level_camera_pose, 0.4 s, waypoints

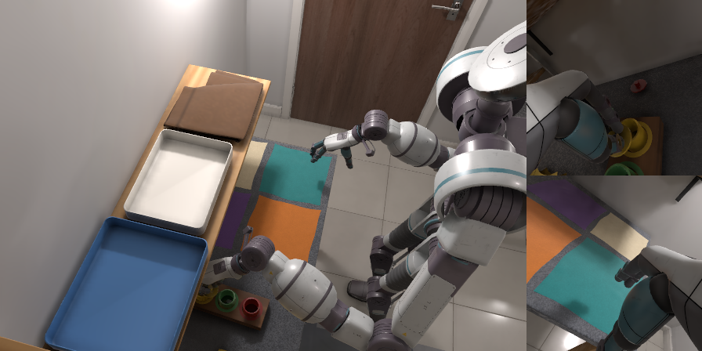R 321 1409 1071, 0 100 0, -97 0 23, 119, tips 21 -14 152, 30 130 154, 6 130 155. L -115 1409 563, -14 99 -3, 96 14 25, 4, tips 22 -45 152, 30 -68 154, 5 -71 154. Base. Camera 1522, 3 82 58, 100 -4 0
R580852518500600500403500523119t500500500i500500500m500500500 L471852391486599497596514525004t500500500i500500500m500500500 B500500500

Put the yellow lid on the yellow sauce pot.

L466854392486599497596514525000t500495498i500502499m501504498
